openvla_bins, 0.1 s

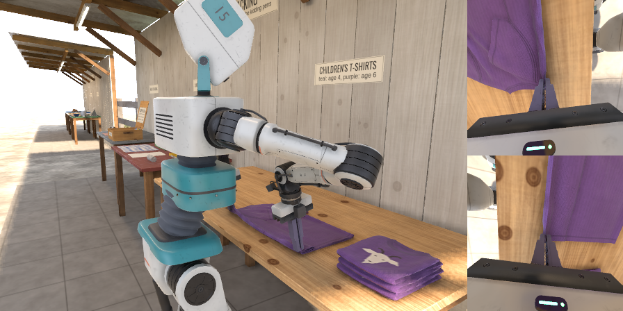R 212 298 1048, 18 94 27, 85 -29 44, 4. L -11 229 1427, 18 95 27, -85 29 -44, 4. Base. Camera 506, 0 -98 -18

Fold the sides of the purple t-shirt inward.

127 129 128 128 128 128 5 126 128 127 128 128 128 4 128 128 128
